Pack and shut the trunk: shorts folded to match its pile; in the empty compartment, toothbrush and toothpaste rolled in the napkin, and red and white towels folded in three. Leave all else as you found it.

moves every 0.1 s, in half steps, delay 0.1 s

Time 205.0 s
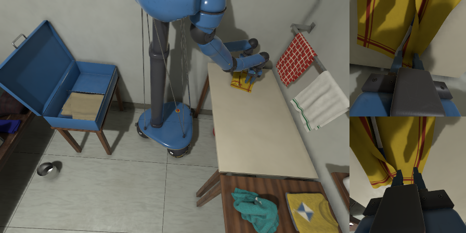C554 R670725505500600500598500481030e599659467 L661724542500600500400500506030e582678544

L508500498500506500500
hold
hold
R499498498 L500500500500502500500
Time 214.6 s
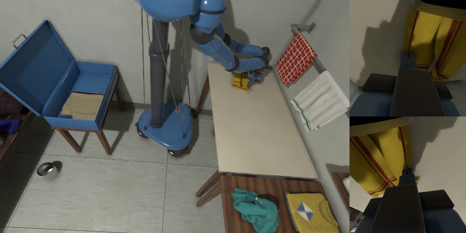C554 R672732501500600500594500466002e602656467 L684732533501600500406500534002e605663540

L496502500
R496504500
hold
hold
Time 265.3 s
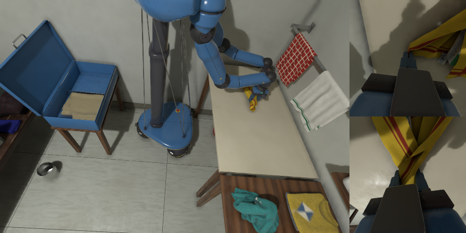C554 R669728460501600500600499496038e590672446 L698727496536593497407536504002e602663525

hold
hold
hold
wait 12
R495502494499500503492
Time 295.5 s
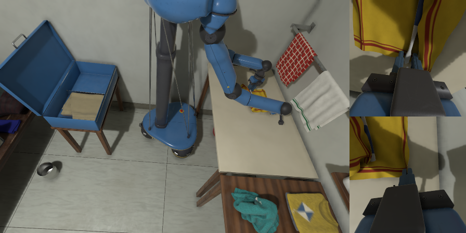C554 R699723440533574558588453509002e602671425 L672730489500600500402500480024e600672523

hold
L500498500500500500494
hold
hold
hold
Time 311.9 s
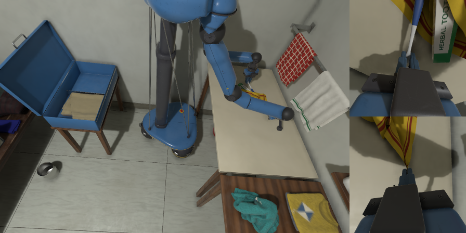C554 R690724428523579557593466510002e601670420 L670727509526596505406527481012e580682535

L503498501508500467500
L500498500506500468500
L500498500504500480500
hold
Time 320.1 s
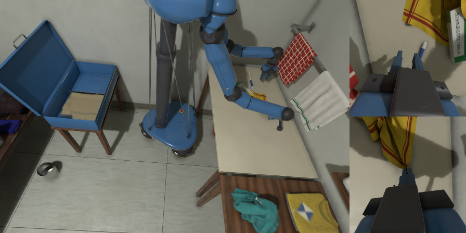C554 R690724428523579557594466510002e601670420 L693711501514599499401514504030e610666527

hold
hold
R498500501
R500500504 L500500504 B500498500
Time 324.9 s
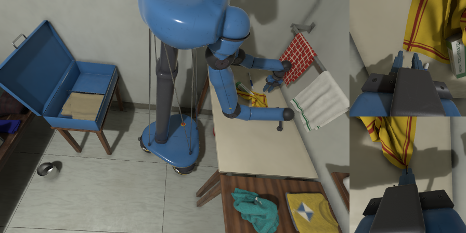C554 R690724427523579557594466509002e596676395 L701725481498600500401498515027e623659493

L510528470
L502524490500502500500
L499524498
L501520502
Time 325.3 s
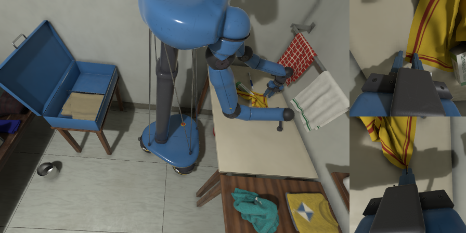C554 R690724427523579557594466509002e596676395 L702731477496600501402496518027e628653490

L501512502500500500500
hold
hold
hold
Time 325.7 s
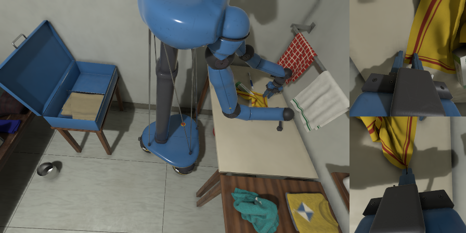C554 R690724427523579557594466509002e596676395 L702732477496600501402496518027e629651490

hold
hold
hold
hold
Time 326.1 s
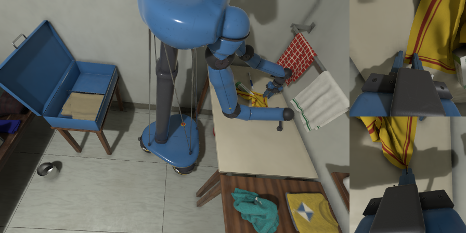C554 R690724427523579557594466509002e596676395 L702732477496600501402496518027e629651490

hold
hold
hold
hold
hold
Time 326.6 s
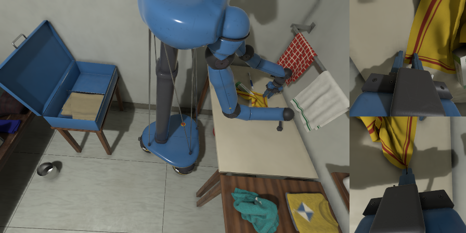C554 R690724427523579557594466509002e596676395 L702732477496600501402496518026e629651490

hold
L497502499500500500497
L494502501499500498500
L494502501
L492502502501500502500
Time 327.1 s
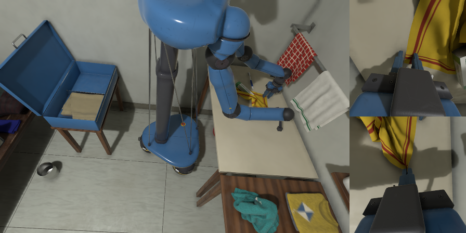C554 R690724427523579557594466509002e596676395 L701732477497600500402497518023e627654491

L494502501501500502497
L494502501500500504500
L494502501500500504497
L492502502500500504500
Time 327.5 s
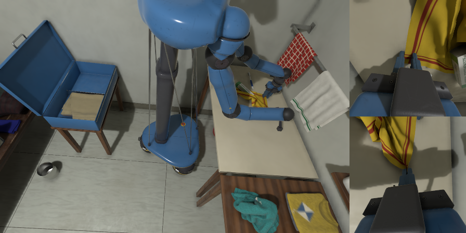C554 R690724427523579557594466509002e596676395 L700732477495600501402495518018e627653491

L490502503502500504497
L490502503
L492502502501500502497
hold
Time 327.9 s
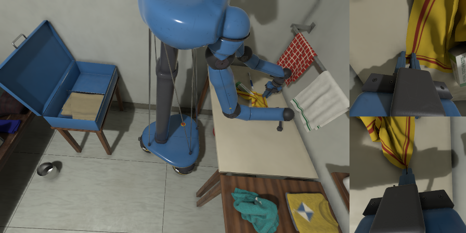C554 R690724427523579557594466509002e596676395 L699732477494600501402494518013e627654491

L497502499498500501497
hold
L498502501501500502497
hold
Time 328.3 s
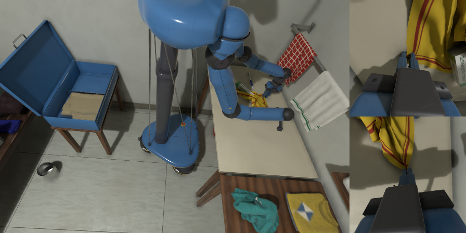C554 R690724427523579557594466509002e596676395 L699732477493600501402493518009e627654491

hold
hold
L498502501500500500497
L498502501500500500506
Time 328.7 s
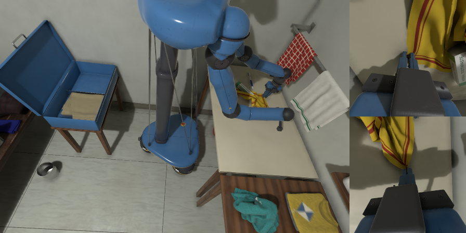C554 R690724427523579557594466509002e596676395 L699732477493600501402493518006e627653491

L498506501500500500506
hold
hold
L498504501500500500490
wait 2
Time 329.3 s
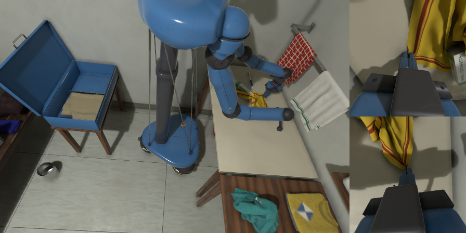C554 R690724427523579557593466509002e596676395 L699732477493600501402493518002e627654491

hold
hold
hold
R499496498500502500500 L499488498500498491500
R500490496500506500500 L496472497498496483500
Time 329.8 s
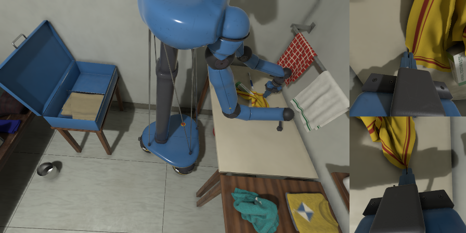C554 R690724427523579557594466509002e596677395 L699731477495600501402495517002e624657491

R498486496500506500500 L492462497496496479500
R497484495500506500500 L489458496496494479500
R494476492498506501500 L482456491496494484500
R490464489499504503500 L478452487498494487500
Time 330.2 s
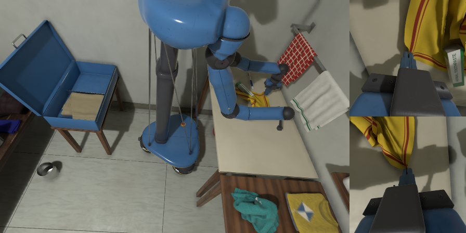C554 R689720426526579555594466504002e594677395 L696722476510599498401510513002e612668493

R487460488502504504500 L476450487499494489500
R487460488501504502500 L473452487499494489500
R488458490499504503500 L472452485499494489500
R488456490499504503500 L473450487500494491500
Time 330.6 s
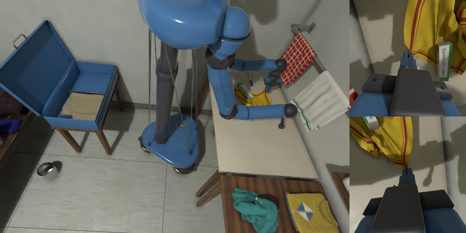C554 R687712423526579555595468502002e592678394 L691713473518598498402518509002e606672492

R485454487501504502500 L473450487500496491500
R479452486502504499500 L473450487499496489500
R477448485501502497500 L473448487498496487500
R477448485499502498500 L474448484499498489500
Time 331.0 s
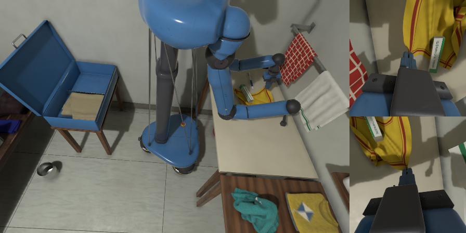C554 R682700420528579554595467498002e590679393 L685700470527596498404527505002e599676491

R477448485499502498500 L473448487499498489500
R479452486501502497500 L476452487499496489500
R487470491 L485472492
hold
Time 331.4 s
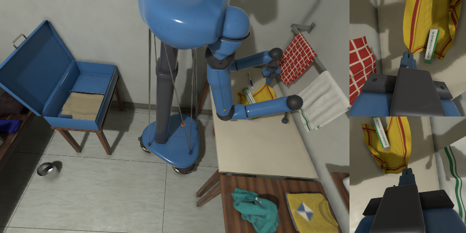C554 R678690417530579553594466497002e589680392 L679690467534594499406534503002e596677490

hold
L503500501
hold
hold
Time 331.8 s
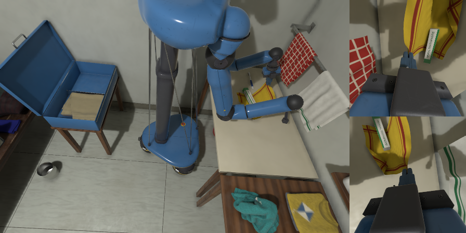C554 R678690417530579554594466497002e589680392 L680690467533594499406533503002e596677490

hold
hold
hold
hold
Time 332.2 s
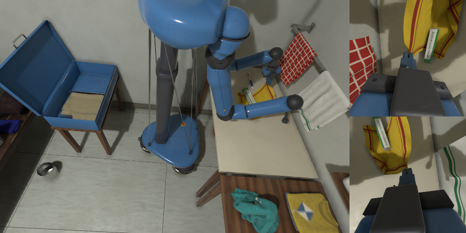C554 R678690417530579554594466497002e589680392 L680690467533594499406534503002e596677490

hold
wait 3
R495488498499500494500 L494490496501500493500
R488478495498500487500 L488480495500500487500
R485474492500500487500 L485476496500500487500
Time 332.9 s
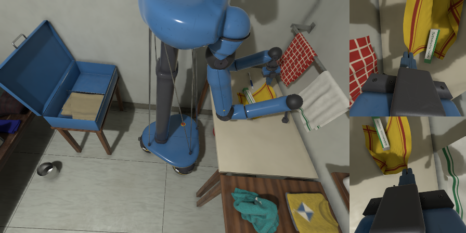C554 R677689417533578553593463497002e588680392 L679689467537593499407537503002e595677490

R486472494500500487500 L485476496500500487500
R486474494500500487500 L486478494500500487500
R487476493500500487500 L487478493500500487500
R487476493500500487500 L488478495500500487500
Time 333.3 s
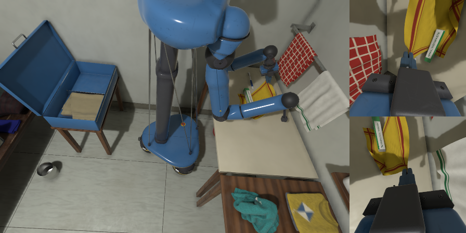C554 R674682415542574553588452497002e582682392 L675683465548588499412548503002e589680491

R487474493500500487500 L488476495497500486500
R490472489499500485500 L489474492499500485500
R493472486499500485500 L492474488499500485500
R495472485499500485500 L495474485499500485500
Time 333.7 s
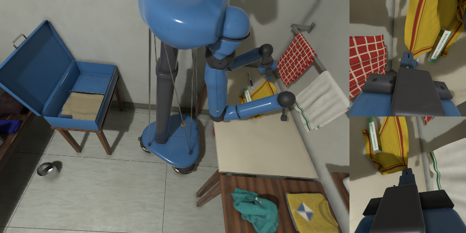C554 R672677413549570553583444497002e579683392 L673678464556583498417556503002e586681491

R495472485499500485500 L495476485500500487500
R495472485502500486500 L495476485500500487500
R494474487500500487500 L496476487499500485500
R496484493500500491500 L496484491
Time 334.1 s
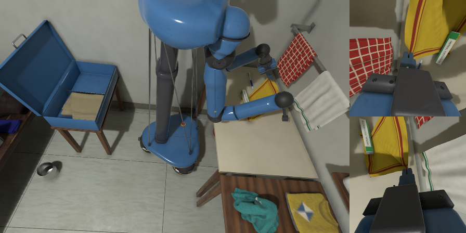C554 R670670409557563552575434498002e576684391 L672672460566575498425566502002e582682490

R498494496
hold
hold
hold
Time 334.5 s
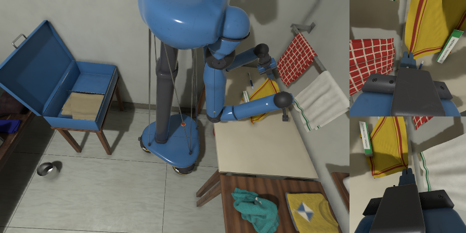C554 R670669409558562553574433497002e576684391 L672671460566575497425567502002e582682490

hold
hold
hold
L500498500
